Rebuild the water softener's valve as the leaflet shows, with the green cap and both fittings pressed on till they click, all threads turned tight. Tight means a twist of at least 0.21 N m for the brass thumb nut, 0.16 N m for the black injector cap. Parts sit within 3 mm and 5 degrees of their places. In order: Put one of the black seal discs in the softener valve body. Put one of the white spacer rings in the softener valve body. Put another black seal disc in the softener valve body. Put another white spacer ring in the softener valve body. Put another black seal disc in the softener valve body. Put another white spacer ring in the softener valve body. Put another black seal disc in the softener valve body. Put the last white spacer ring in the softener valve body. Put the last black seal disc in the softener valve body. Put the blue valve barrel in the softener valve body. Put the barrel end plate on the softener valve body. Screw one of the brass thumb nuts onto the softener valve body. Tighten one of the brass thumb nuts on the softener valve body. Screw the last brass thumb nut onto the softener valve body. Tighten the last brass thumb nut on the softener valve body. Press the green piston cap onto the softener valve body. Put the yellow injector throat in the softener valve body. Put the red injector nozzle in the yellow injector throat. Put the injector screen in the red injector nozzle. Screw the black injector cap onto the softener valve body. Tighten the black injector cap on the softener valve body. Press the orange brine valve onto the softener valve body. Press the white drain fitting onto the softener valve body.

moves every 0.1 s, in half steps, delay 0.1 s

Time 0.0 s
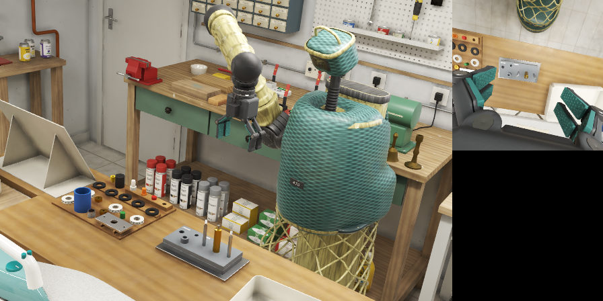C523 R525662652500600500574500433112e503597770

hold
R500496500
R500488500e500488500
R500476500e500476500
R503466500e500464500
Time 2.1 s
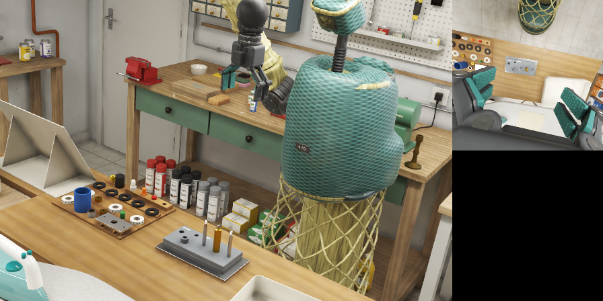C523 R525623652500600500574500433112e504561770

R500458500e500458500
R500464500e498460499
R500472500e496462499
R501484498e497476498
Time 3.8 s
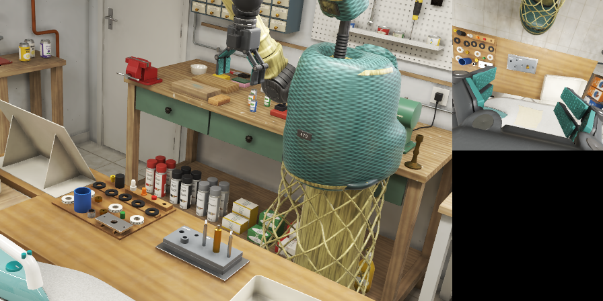C523 R520613652501600499577498436112e497553771

R444498505497492498500e442542511
R432502507497492498500e438548513
R421504508497492498500e432554517
R413506512494492498500e430560520
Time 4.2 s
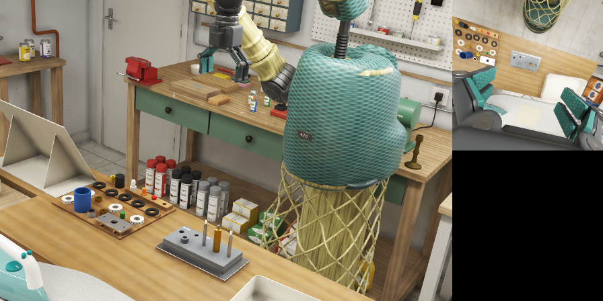C523 R507613653503600496581495441112e484562773

R405510516494494498500e428568526
R396514522496496499500e430574527
R384520528496496499500e430578533
R379526534496498499500e434580538
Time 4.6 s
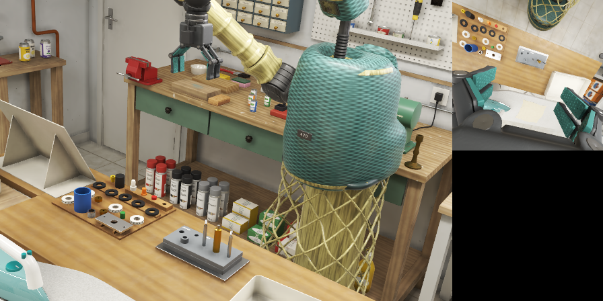C523 R486615656505600492583492445112e469576779

R373530542e437584543
R371534551496502502500e441586545
R368540558498504503500e447586550
R367544567500506503500e455584553
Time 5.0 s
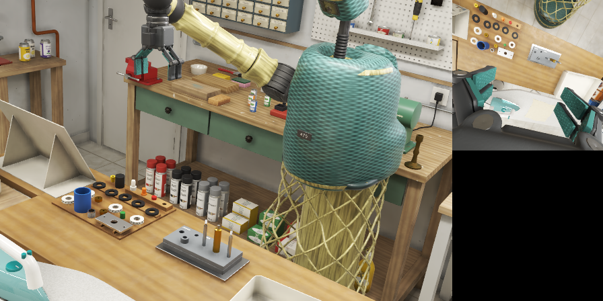C523 R459621665506599489584489446112e455595788

R369548574500508503500e461582555
R374552580502508501500e465580559
R381552588503510502500e471576558
R387554593505510504500e478570559
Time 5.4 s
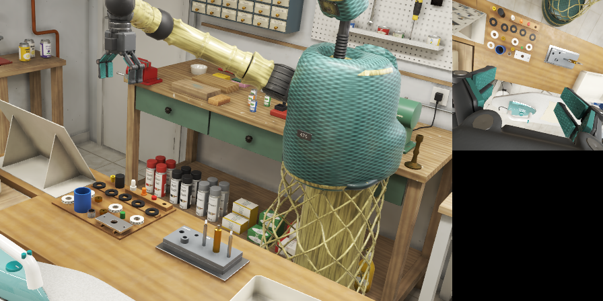C523 R429632681504599489581490442112e446613800

R396554594506510505500e484566558
R406550594508510503500e489558554
R416546595508510503500e493552552
R427542590506510502500e497546553
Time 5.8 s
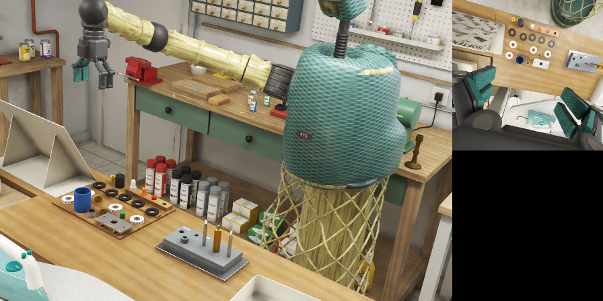C523 R405644702502600492576493436112e442628813

R439538584506510502500e497540543
R449534577509510502500e501534541
R459528567509508502500e503526535
R469522554506506502500e501524526
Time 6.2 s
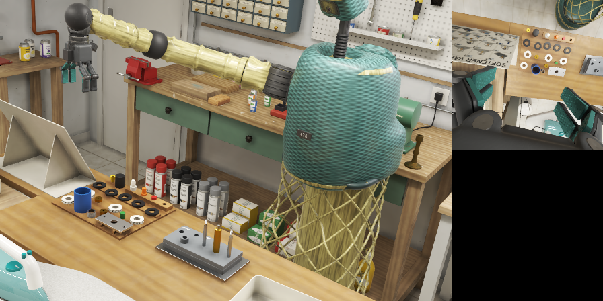C523 R392652719501600496572496430112e441637824

R476516542504504501500
R485510529
R494504515502502501500
hold
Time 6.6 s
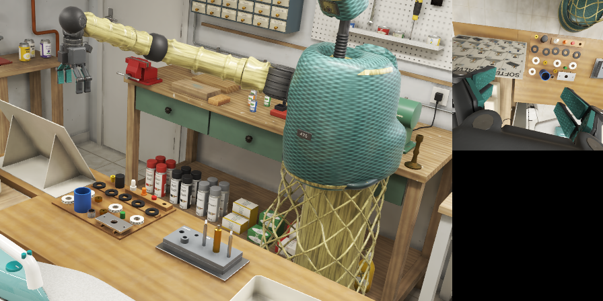C523 R384657731501600499569499427112e442640829

R501498498
hold
hold
hold
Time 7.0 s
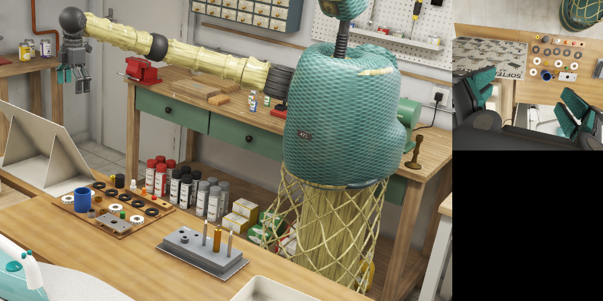C523 R384657732500600500568500427112e442640829

hold
R504496498
hold
R504498498
hold
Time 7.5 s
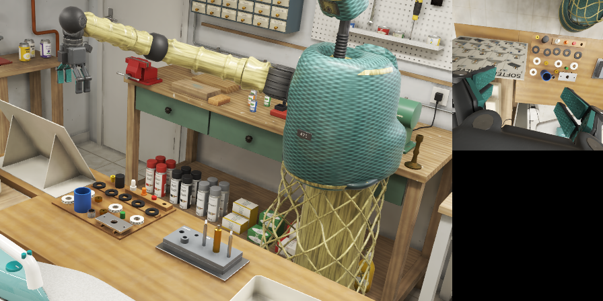C523 R384657732500600500568500427112e442640829

hold
hold
R503498500
R506500499500496500500
R507502498500488500500
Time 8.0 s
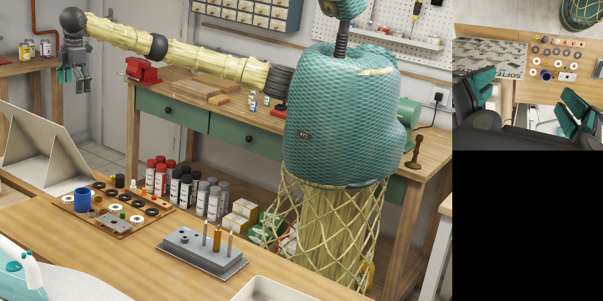C523 R384657731500600500568500427112e442640829

R511504496502482501500
R515508496500476503500
R519510494500468503500
R522512497502462501500
